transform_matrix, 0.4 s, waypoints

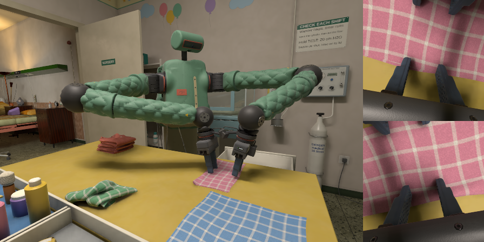R 668 -33 837, 14 15 -98, 74 -67 1, 39. L 729 40 845, -14 -15 -98, -74 67 0, 40. Base. Camera 1330 -298 1143, -97 20 -16, 21 98 -2
right matrix: 0.654 0.743 0.143 0.668 0.728 -0.669 0.151 -0.033 0.208 0.005 -0.978 0.837; gripper: 0.039
left matrix: -0.656 -0.742 -0.138 0.729 -0.726 0.670 -0.154 0.040 0.207 -0.001 -0.978 0.845; gripper: 0.040
base: 0.000 0.000 0.000

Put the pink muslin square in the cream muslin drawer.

right matrix: 0.653 0.743 0.143 0.665 0.728 -0.669 0.152 -0.036 0.208 0.005 -0.978 0.834
left matrix: -0.656 -0.742 -0.137 0.729 -0.726 0.670 -0.154 0.040 0.207 -0.001 -0.978 0.845
